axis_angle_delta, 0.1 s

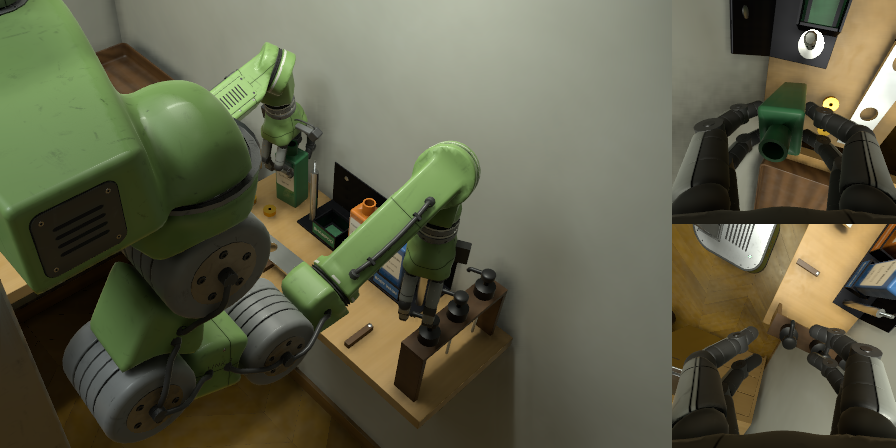R 451 -220 228, 0 0 -100, 87 50 0, 56, tips 18 -36 146, 18 36 146, -18 36 146, -18 -36 146. L 605 258 112, 22 4 -98, -96 -16 -22, 42, tips 18 29 147, 18 -29 147, -18 -29 147, -18 29 147. Base. Camera -161 -617 1089, 51 49 -71, 73 -69 5

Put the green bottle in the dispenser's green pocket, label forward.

right position: 0.0 0.0 0.0; thumb: 0.0 0.0 0.0; index: 0.0 0.0 0.0; middle: 0.0 0.0 0.0; ring: 0.0 0.0 0.0
left position: 0.0 0.0 0.2; gripper: 2.6; thumb: 0.0 -2.2 -0.8; index: 0.0 3.3 -1.3; middle: 0.0 3.3 -1.3; ring: 0.0 -3.2 -1.3
base: 0.0 0.0 0.0
